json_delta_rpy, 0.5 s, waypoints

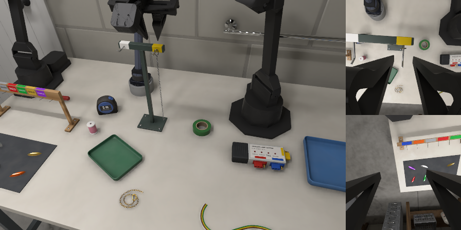R 300 -471 322, -1 -1 -100, 6 100 -1, 66. L 215 158 349, -27 -1 -96, 0 100 0, 27. Camera 757 384 626, -69 -24 -68, -28 96 -5

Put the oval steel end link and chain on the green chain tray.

{"right": {"position": {"x": 0.1, "y": 0.0, "z": 0.0}}, "left": {"position": {"x": -0.1, "y": -2.6, "z": -11.5}, "rotation": {"roll": 0.1, "pitch": 2.2, "yaw": -0.1}, "grip": 0.37}}
